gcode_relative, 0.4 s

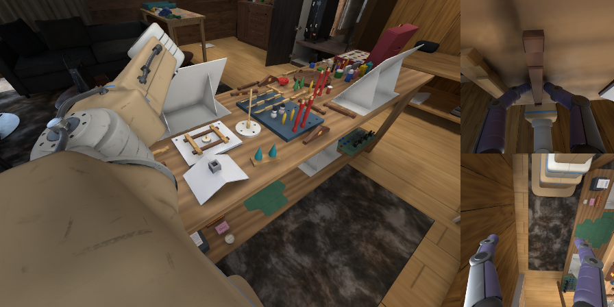R 367 -177 304, 0 0 -100, 0 100 0, 126, tips 0 -74 146, 0 74 147. L 26 433 16, -4 -50 -86, 100 -9 0, 21, tips 0 19 146, 0 -19 146. Base. Head 55 45. Camera 72 69 537, 40 58 -71, 82 -57 0

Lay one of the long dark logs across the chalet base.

T2 G91 G1 X0.0 Y0.0 Z0.0 A0.0 B0.0 C0.0 S0.8
T2 M100 (thumb) 0.0 -5.8 -1.4
T2 M100 (index) 0.0 6.9 -2.3
